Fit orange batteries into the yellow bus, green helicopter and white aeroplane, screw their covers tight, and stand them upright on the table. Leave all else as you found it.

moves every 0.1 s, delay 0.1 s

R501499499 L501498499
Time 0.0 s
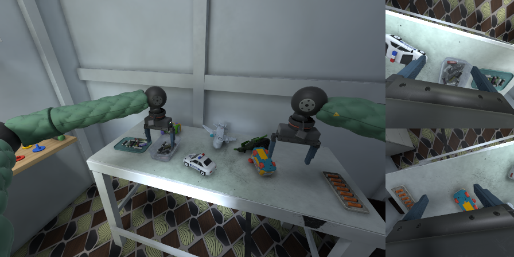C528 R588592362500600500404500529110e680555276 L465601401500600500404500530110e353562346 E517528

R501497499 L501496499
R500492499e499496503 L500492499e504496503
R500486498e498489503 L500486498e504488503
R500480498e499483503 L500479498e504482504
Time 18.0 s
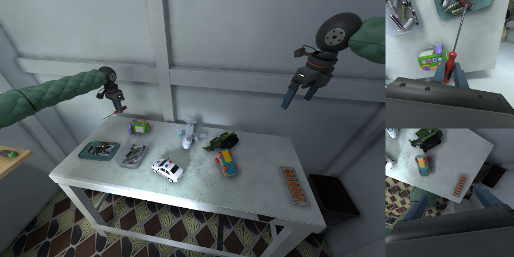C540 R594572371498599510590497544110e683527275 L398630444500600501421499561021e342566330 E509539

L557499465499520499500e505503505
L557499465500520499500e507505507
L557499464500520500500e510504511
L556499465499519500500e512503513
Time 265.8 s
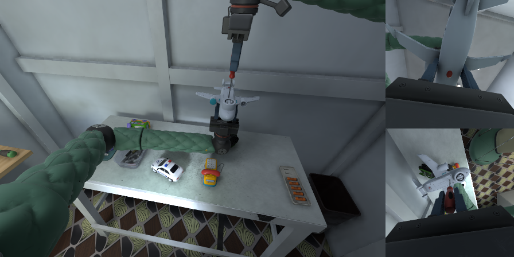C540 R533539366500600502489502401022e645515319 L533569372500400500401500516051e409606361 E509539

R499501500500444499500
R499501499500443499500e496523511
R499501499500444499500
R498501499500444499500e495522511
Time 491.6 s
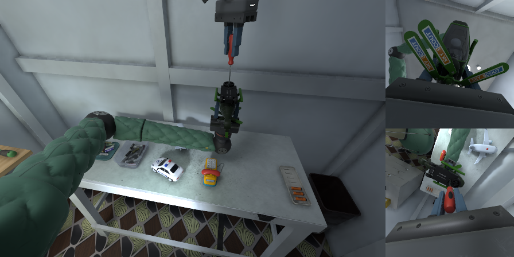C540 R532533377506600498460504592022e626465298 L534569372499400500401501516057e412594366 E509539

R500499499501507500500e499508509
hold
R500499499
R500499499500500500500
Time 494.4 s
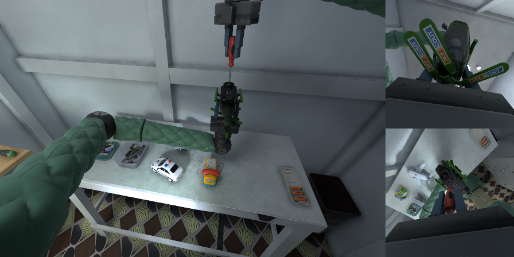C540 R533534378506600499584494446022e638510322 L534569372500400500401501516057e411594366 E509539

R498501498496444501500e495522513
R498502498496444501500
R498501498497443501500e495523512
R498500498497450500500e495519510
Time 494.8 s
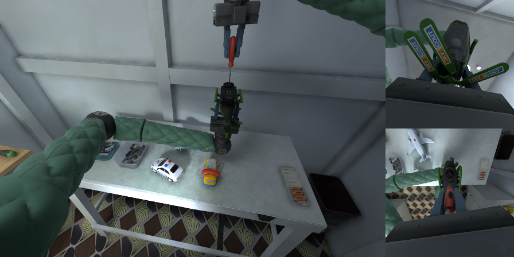C540 R532535378506600499597495525022e637517326 L533569372499400500401501516057e411594366 E509539

R498495498498471500500e496504504
R499492498499495500500e498487497
R500492498501519500500e500479492
R500494498502535500500e500483493
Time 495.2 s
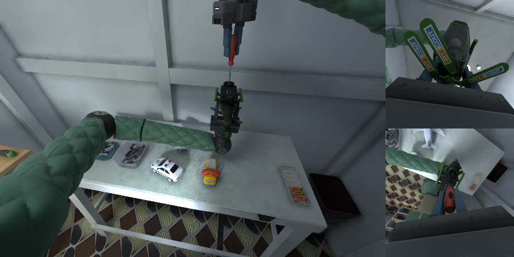C540 R532533377506600498593495537022e637512324 L533568371499400500401501516057e411593366 E509539

R500498499503543500500e499489496
R500498500503548499500
R501498499503553499500e498487495
R500498498503556499500
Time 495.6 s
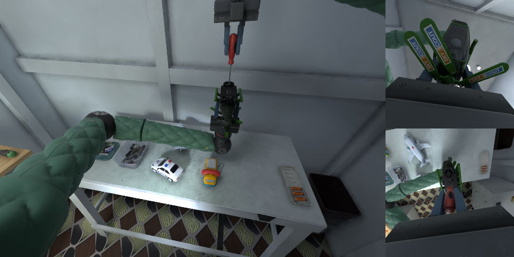C540 R532533378506600498594494466022e637505321 L533569372499400500401501516057e411593366 E509539

R500498497503555499500e499485493
R500498498504555499500
R500498498504556499500e497483493
R500498498503557499500
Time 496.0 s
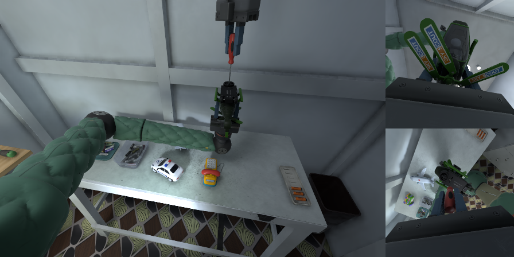C540 R533533377506600498539496408022e637497316 L533569372499400500401501516057e411593366 E509539

R500498498503559499500e495482492
R499499497504558499500
R499498497504559499500e493480491
R499498497503558499500
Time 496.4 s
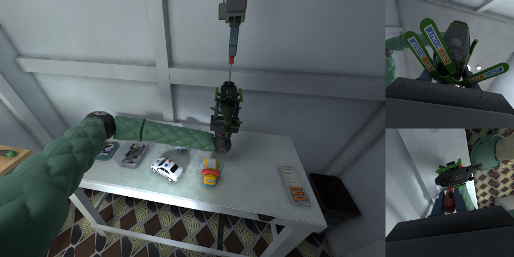C540 R533533377506600498455501411022e636487310 L533568372499400500401501516057e411593366 E509539

R499497498504558499500e491480492
R498498498504553499500
R498498498503550500500
R498499499503551500500
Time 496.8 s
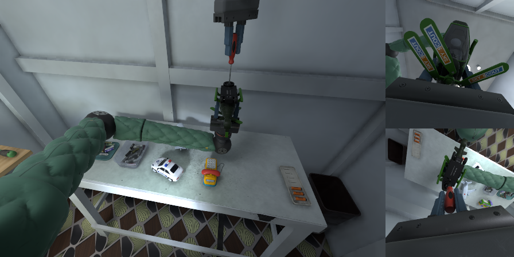C540 R532532377506600498404505472022e633478306 L533569372499400500401501516057e412594366 E509539

R499499499503555499500
R498498499503557499500e486481493
R498498499504559499500
R498498499504559499500e481477490
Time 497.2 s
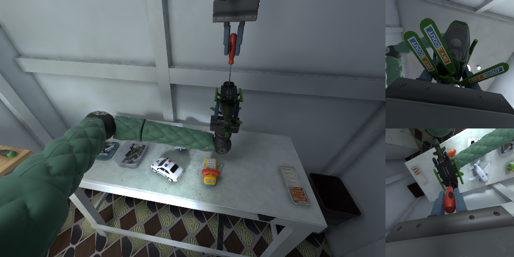C540 R532532377506600498416506554022e628468300 L533569372499400500401501516057e411593366 E509539

R499499499504557499500
R499498499503544499500e483483494
R499498499502524500500
R500498500501509500500
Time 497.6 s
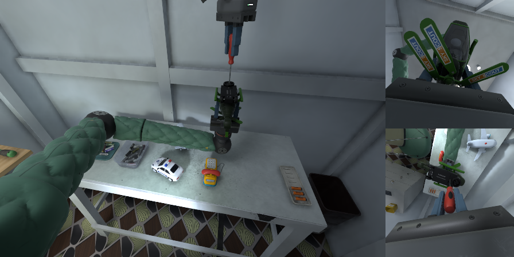C540 R532532377506600499464503593022e623459295 L534568372499400500401501516057e412594366 E509539

R501499499500503500500
hold
hold
hold
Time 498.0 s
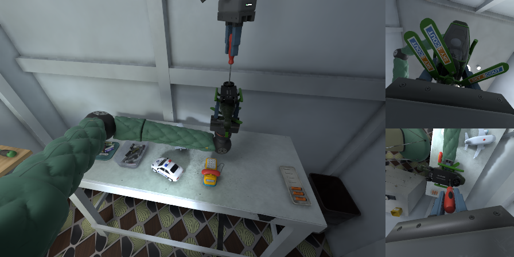C540 R532533377506600498467503594022e623459294 L533569372499400500401501516057e411594366 E509539

R500504498500497500500
R500509499499490500500
R500507499497471500500e507521519
R501504498496452501500e512528523
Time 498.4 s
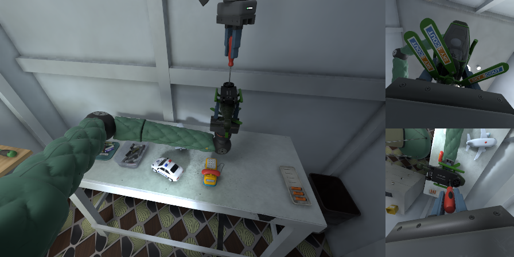C540 R532534377506600498448505585022e625463297 L534569372499400501401501516057e412594366 E509539

R501502498496444502500e516533524
R501502497496441502500
R501502497496442501500e513534523
R501502498496441501500e510532521
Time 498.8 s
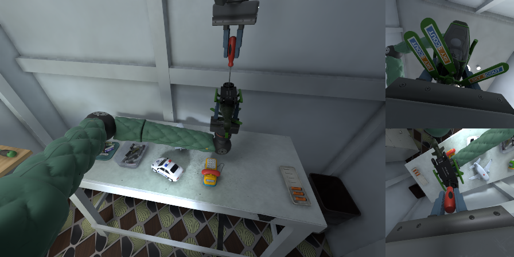C540 R532534377506600498402506516022e631474304 L533569372499400501401501516057e411594366 E509539

R500502498496441502500e509532521
R501502499496440502500
R501502499496441501500e506532521
R501503499496441501500e503529519
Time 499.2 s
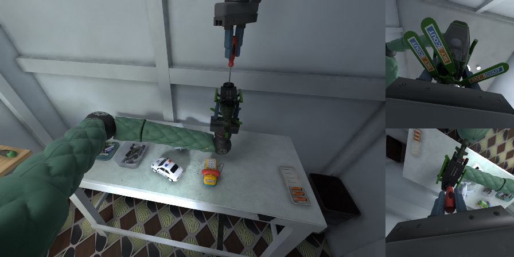C540 R533534377506600499425503434022e636486310 L533569372499400501401501516057e411594366 E509539

R500502499496443501500
R499502499496443501500e502530519
R499503500496444501500e500527518
R499503500496444501500
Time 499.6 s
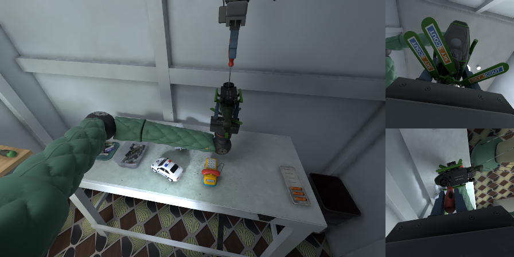C540 R533534377506600499498499400022e637495315 L533569372499400500401501516057e411594366 E509539

R499503499496443501500e499528517
R500502499496443501500
R499502499496443501500e498526515
R499502499496444501500
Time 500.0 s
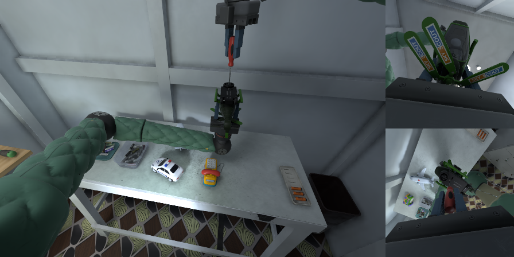C540 R533534378506600498574495433022e638504320 L533569372500400500401500516057e411594366 E509539

R498502499496444501500e496524514
R498503499496444501500
R498503498496443501500e496524513
R498502498496443501500
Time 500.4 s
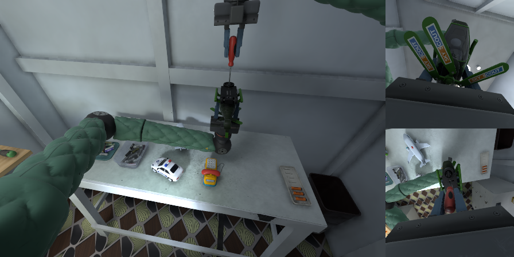C540 R532534378506600498599494509022e637512324 L533569372499400500401501516057e411594366 E509539

R498499498497454501500e496518510
R499494498498475501500e496503504
R499491498500500500500e498484495
R499493498501523499500e499479492
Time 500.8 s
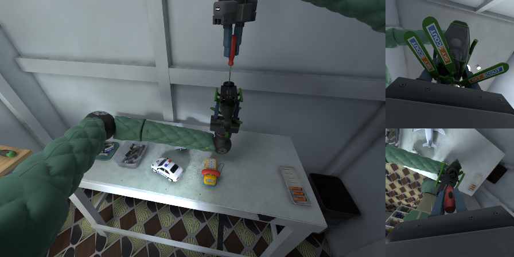C540 R532533378506600498589496546022e637511323 L533568371499400500401501516057e411593366 E509539

R500496498502535499500e499485494
R500498499503542499500e499490496
R501498500503549499500e498488495
R501498499503554499500
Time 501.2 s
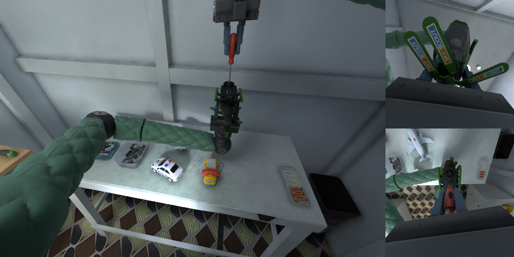C540 R532532378506600498599494485022e637503320 L533568372499400500401501516057e411593366 E509539

R500498498504557499500e498484493
R500498498504557499500
R500497497503557499500e496482493
R500499497503559499500
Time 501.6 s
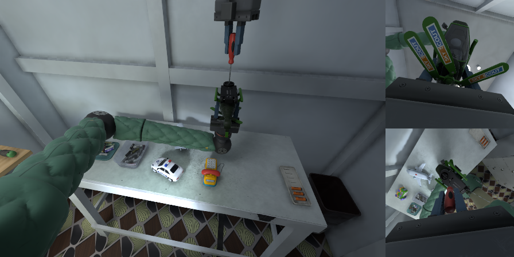C540 R533533378506600498553495416022e637494315 L533569372499400500401501516057e411593366 E509539

R500498498504559498500e493481492
R500499498503558498500e492480492
R499498497503558499500
R498498497504556499500e491481492
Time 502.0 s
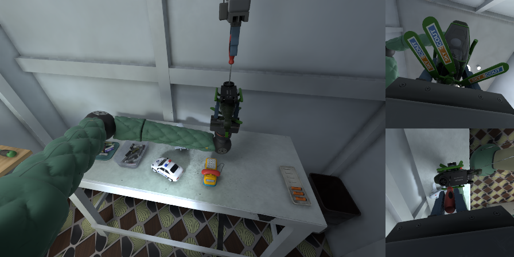C540 R533533377506600497468499405022e635484309 L533569372499400500401501516057e411594366 E509539

R498498498503551499500
R498497498503549499500
R499499498503552499500
R499499498503555499500
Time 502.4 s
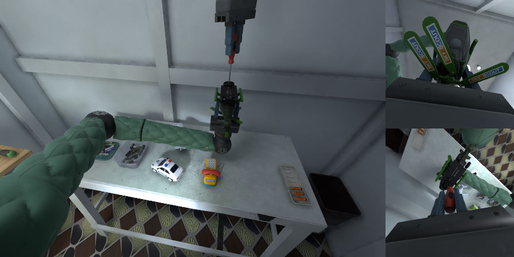C540 R532532377506600498411504454022e632476304 L533568372499400500401501516057e412593366 E509539

R499498498504557499500e486481493
R498498499504558498500
R498498499504559498500e480476491
R498499499503558499500e479476490
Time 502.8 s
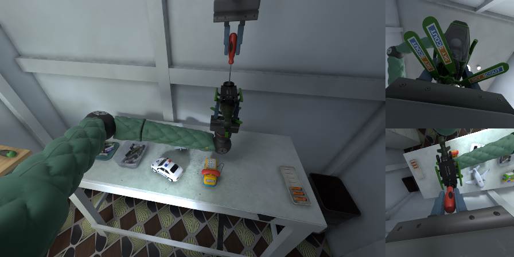C540 R532533377506600498407507537022e626465298 L533569372499400500401501516057e411593366 E509539

R498498499504559499500
R499498499504556499500e477479491
R499498500503541499500
R499498499501520500500e494502506
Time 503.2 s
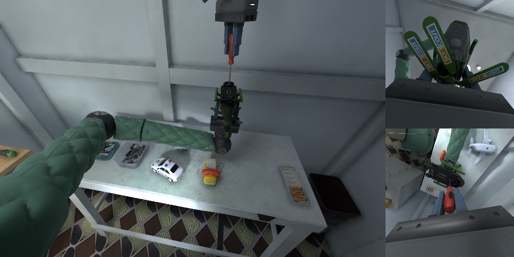C540 R531532377506600498460504591022e618454291 L534569372499400500401501516057e412594366 E509539

R501499499501508500500
hold
R500498499500500500500
R499498498
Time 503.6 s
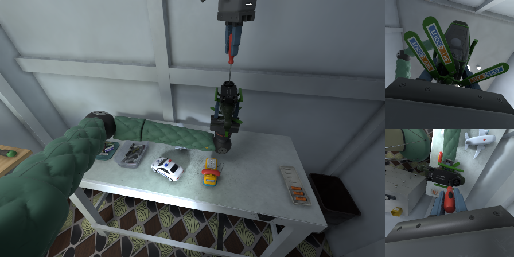C540 R532532377506600498467504594022e619455291 L533568372499400500401501516057e411593366 E509539

hold
hold
R500503498500497500500
R501508498500490500500
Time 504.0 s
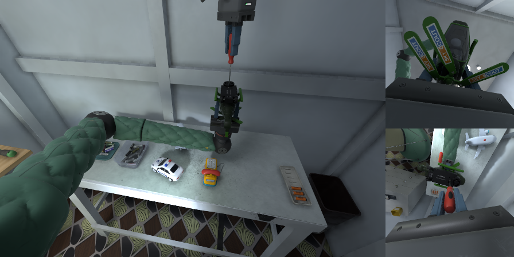C540 R532533377506600498465504594022e619455292 L534568372499400500401501516057e412593366 E509539

R501506498498472501500
R501503498497453501500e518530525
R502503498496443501500e518533526
R501502497496440501500e517534525
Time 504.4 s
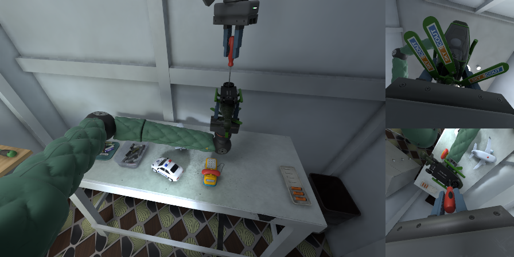C540 R532535377506600498418506557022e626465298 L534569372499400500401501516057e412594366 E509539

R501502498496441501500e515534524
R501501498496440501500
R501501498496442502500e511534523
R501502499496442501500e508531521
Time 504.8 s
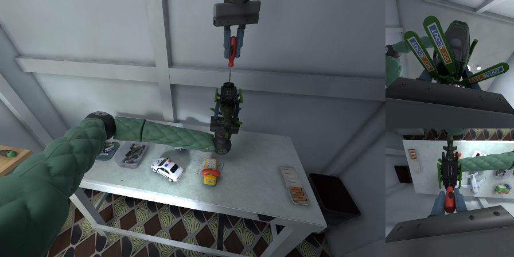C540 R532534377506600498404505473022e633477305 L533569372499400500401501516057e411594366 E509539

R500501499496441501500e506531521
R500501499496441501500e506532521
R500502500496441501500e505531520
R500502500496441501500e503530519
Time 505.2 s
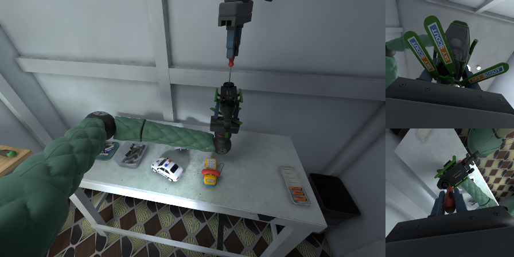C540 R533534377506600498459501409022e636487311 L533569372499400500401501516057e411594366 E509539

R499502499496442501500
R499501499496442501500e502529517
R499501500496444502500
R499501499496443502500e500526516
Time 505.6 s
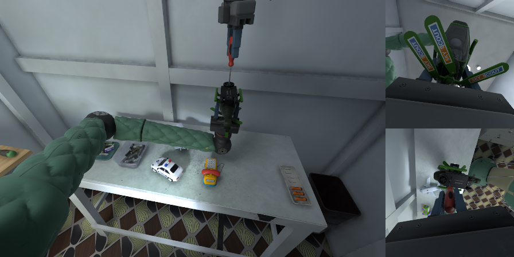C540 R533534378506600498542496409022e637497316 L533569372499400500401501516057e411594366 E509539

R499502499497444501500
R498502499497443501500e498525515
R498502499496443501500
R498501499496445501500e497524514
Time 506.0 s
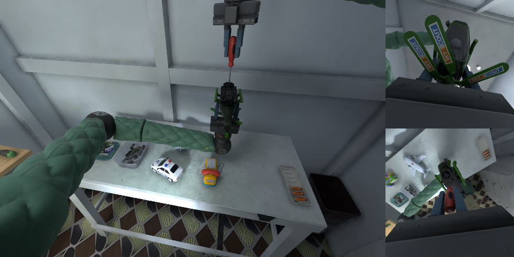C540 R532534378506600498595494470022e637505321 L533569372499400500401501516057e411594366 E509539

R498502498496443501500
R498502498497443501500e496524513
R498499498497456501500e496515509
R498493498498479500500e496501503
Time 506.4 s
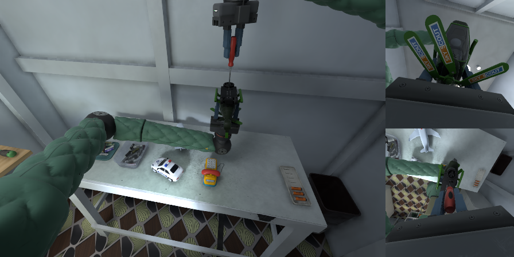C540 R532534378506600498589496545022e637512324 L533569372500400500401501516057e411594366 E509539

R499491498500503500500e497484495
R499493498502524500500e498480492
R500495498503536499500e498484494
R500499499502545499500e498488496
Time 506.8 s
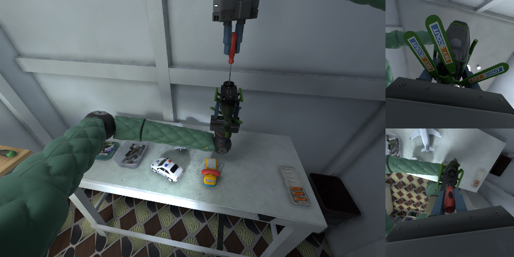C540 R532532378506600498598495521022e637503320 L533568372499400500401501516057e411593366 E509539

R501499500503553499500
R501498499504557499500e497484493
R500498498504557499500e496482492
R500497497503558499500e495482492
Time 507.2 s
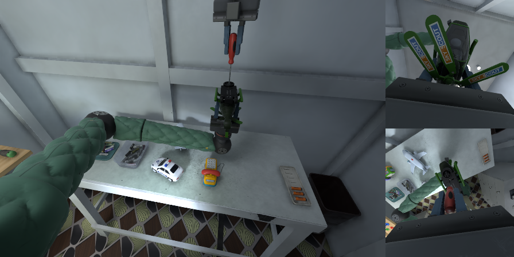C540 R532532378506600498582494443022e637495315 L533569372499400500401501516057e411593366 E509539

R500498497503559499500
R500498498503558499500e494482493
R500499498503558499500
R499498498504558498500e491480492
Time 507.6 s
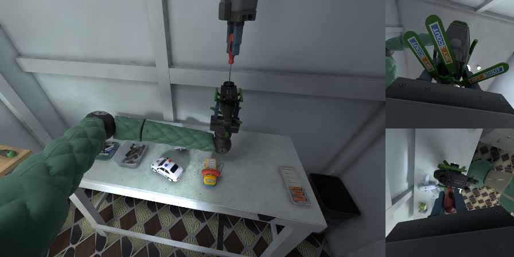C540 R533532378505600498507497400022e636486310 L533569372499400500401501516057e411594366 E509539

R499499497503558498500e489479491
R499497497503554499500e491486495
R499498498503551499500
R499499498503549499500
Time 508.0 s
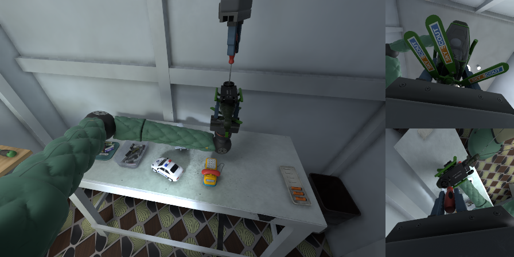C540 R533532377506600498432502426022e633477305 L533568372499400500401501516057e412593366 E509539

R499499498503552499500e488484495
R498498498504557499500
R497498498504558499500e482477491
R498498498503558499500
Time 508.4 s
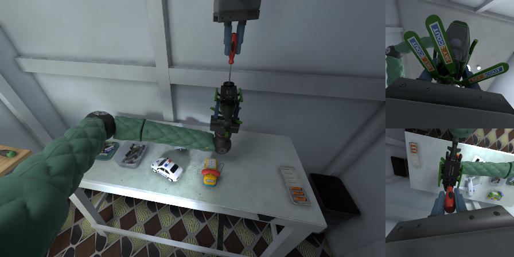C540 R532533377506600498400505499022e628467299 L533569372499400500401501516057e411594366 E509539

R498497499503558499500e478476490
R499499500504559498500
R499499500504558498500e473476489
R499499499503554499500
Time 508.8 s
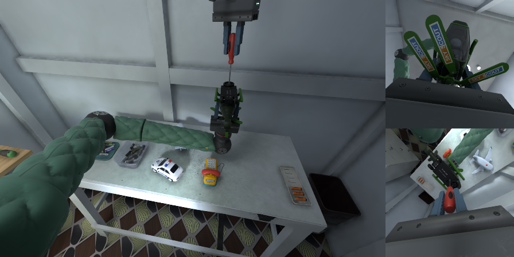C540 R532533377506600498435506576022e619455291 L534569372499400500401501516057e412594366 E509539

R499497499502537500500
R500498499501517500500e495502507
R501499499501506500500
R501499499
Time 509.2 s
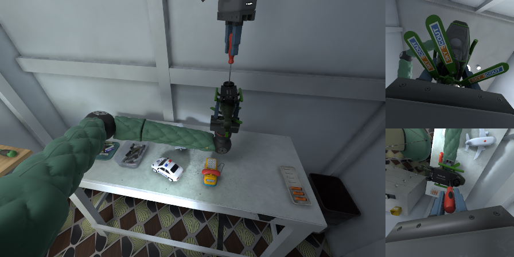C540 R532532378505600498466504594022e616451289 L534569372499400500401501516057e412594366 E509539

hold
hold
R499499498
R499504498500497499500e502512516
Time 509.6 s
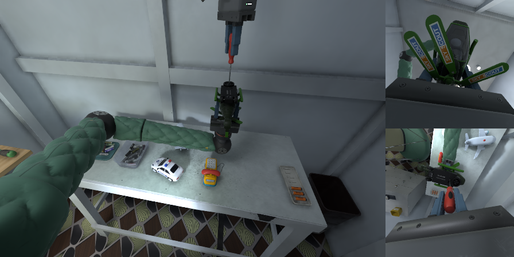C540 R532532377505600498466504594022e616451289 L534568372499400500401501516057e412594366 E509539

R500508498499491499500e508519521
R501507499498472500500e515526524
R501503498497453501500e519531526
R502501497496444502500e520534526
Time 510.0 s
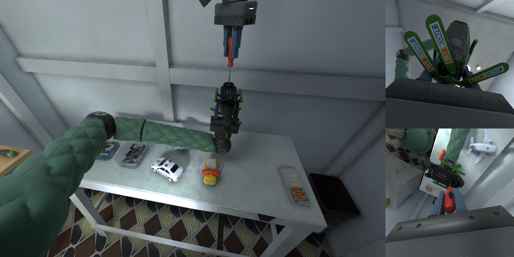C540 R532535377507600498432506574022e622459295 L534569372499400501401501516057e412594366 E509539

R502501497496441502500
R501501498496440501500e516535525
R501501498496441501500e512532523
R500501499496441501500
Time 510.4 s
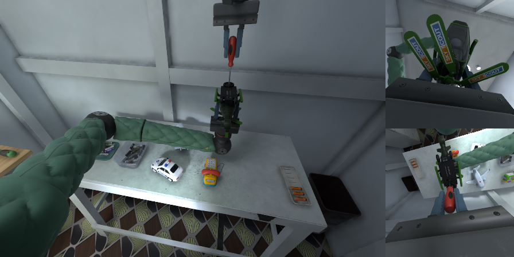C540 R532534377507600498400506495022e630471302 L533569372499400501401501516057e411594366 E509539

R501501499496440501500e511533523
R501502500496442501500e508530521
R501501499496442501500e507530520
R500502499496442501500e505531520
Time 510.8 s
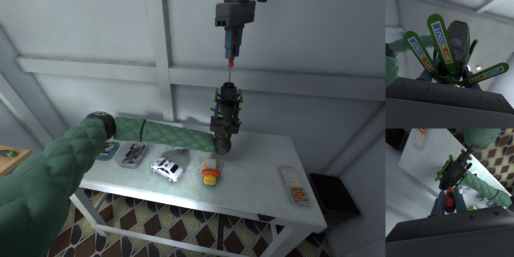C540 R533534377506600498440502420022e635483308 L533569372500400501401501516057e411594366 E509539

R500501499496440501500e504531519
R499501500496442501500e503529518
R499501500496443501500
R499502500496444501500e501527517
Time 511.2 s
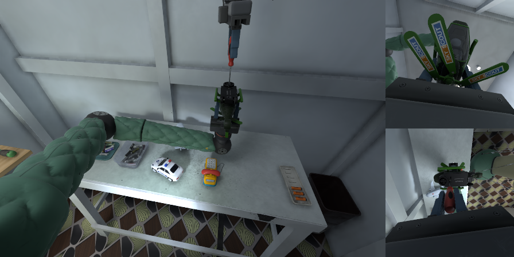C540 R533534378506600498521497402022e637493314 L533569372499400500401501516057e411594366 E509539

R499502499496443501500
R499501499496443501500e499526516
R498502499496444501500e499525515
R498502499496443501500
